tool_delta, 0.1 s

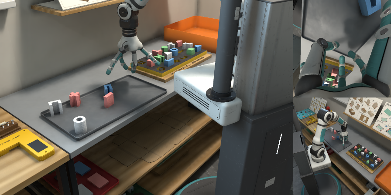R -77 530 1236, 0 100 1, -37 -1 93, 35, tips 0 -26 146, 113 -36 129, 15 21 146, -15 21 147, -113 -36 129. Base. Camera 1410, -1 48 88, 100 2 0

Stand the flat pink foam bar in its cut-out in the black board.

R547464501501501476501t500501501i499500501m500499500r500500500l500500500 B500500500
